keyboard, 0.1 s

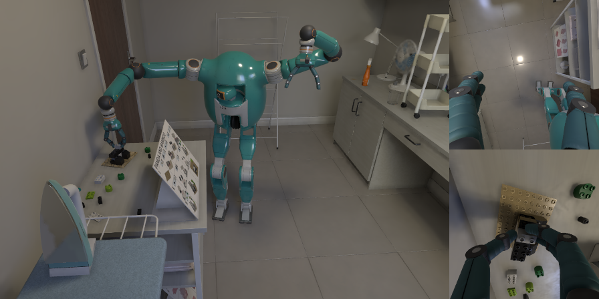R -578 785 1444, 7 100 -3, 99 -7 8, 21, tips 0 -20 145, 12 10 143, -12 26 147. L 366 466 1431, -4 97 -22, -99 0 17, 126, tips 0 75 145, 12 -74 147, -12 -74 147. Base. Camera 1618, 0 49 87, 100 1 0

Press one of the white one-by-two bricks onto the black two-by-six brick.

R> r6 z21 thumb 0 -8 0 index 0 10 1 middle 0 7 -1
